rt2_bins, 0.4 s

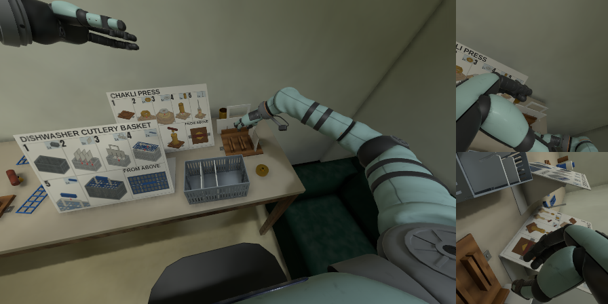R 572 -191 1010, 46 5 -89, -3 100 5, 26, tips 13 20 105, 18 59 105, 3 59 105. L 459 88 1364, 7 -97 -22, -90 -16 40, 81, tips 13 10 103, 18 -89 104, 3 -89 105. Base. Head -12 46. Camera 104 -17 1435, 63 -14 -76, -21 -98 1

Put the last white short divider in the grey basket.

0 171 81 115 133 126 124 172 128 128 128 128 128 128 128 128 128 128 128 128 128 128 128 0 128 128 128 128 128 128 128 128 128 128 128 128 128 128
